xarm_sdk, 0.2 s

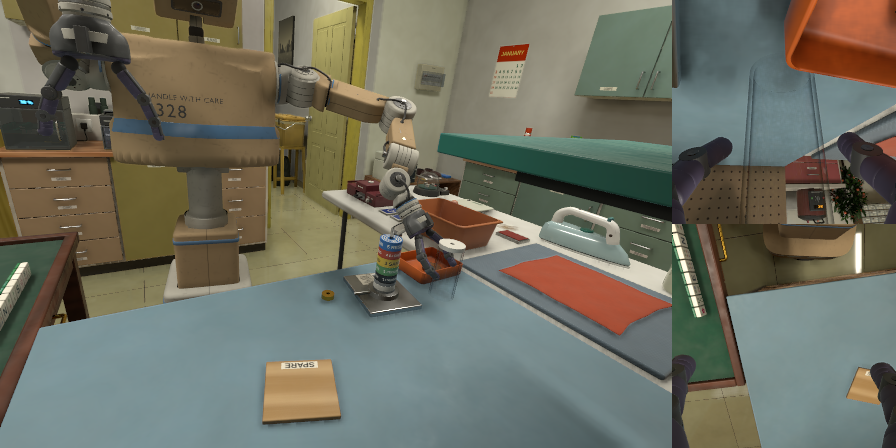R 437 -121 353, 0 0 -100, 0 100 0, 126, tips 0 -74 146, 0 74 147. L 478 539 72, 61 35 -71, -50 87 0, 78, tips 0 48 146, 0 -47 146. Base. Camera 1049 39 425, -88 33 -35, 32 94 8
right.set_servo_cartesian([436.7, -121.3, 353.0, -179.9, 0.0, -180.0])
right.set_gripper_position(850)
right.move_thumb(0.0, -74.4, 146.1)
right.move_index(0.0, 73.6, 146.7)
left.set_servo_cartesian([478.2, 539.0, 71.8, 179.9, 44.9, -150.4])
left.set_gripper_position(527)
left.move_thumb(0.0, 48.0, 145.7)
left.move_index(0.0, -46.8, 146.3)
base.move(0.0, 0.0, 0.0)

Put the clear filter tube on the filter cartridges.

right.set_servo_cartesian([436.3, -121.6, 353.0, -179.9, 0.0, -180.0])
left.set_servo_cartesian([481.0, 540.8, 68.7, 180.0, 45.0, -150.4])
left.set_gripper_position(531)
left.move_thumb(0.0, 48.1, 145.7)
left.move_index(0.0, -47.1, 146.3)
base.move(0.0, -0.1, 0.0)
